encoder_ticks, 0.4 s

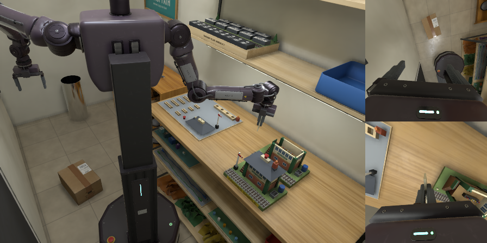R joints -3 18 114 79 -26 -99 -44, -55 -673 150, 1 1 -100, -68 -73 -1, 4. L joints -49 121 12 95 -48 17 118, 436 461 243, 0 0 -100, 0 -100 0, 110. Torso joints 930. Base. Camera -952 98 941, 76 -28 -59, -31 -95 5
2012,2255,3340,2950,1751,925,1552,4,1496,3426,2189,3131,1500,2237,3396,110,930,0,0,2048

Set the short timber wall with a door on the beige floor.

1902,2352,3421,2803,1839,956,1600,0,1494,3427,2190,3130,1501,2238,3396,110,930,0,0,2048
